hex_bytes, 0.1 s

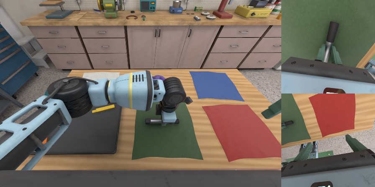R 410 259 154, 1 100 0, 100 -1 0, 110. L 107 472 243, 0 100 0, 0 0 -100, 20. Base. Head 0 49. Camera 1357, 0 75 66, 100 0 0

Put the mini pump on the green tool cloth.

8008008008008008000008027FF81B800800800FFA800800800800800
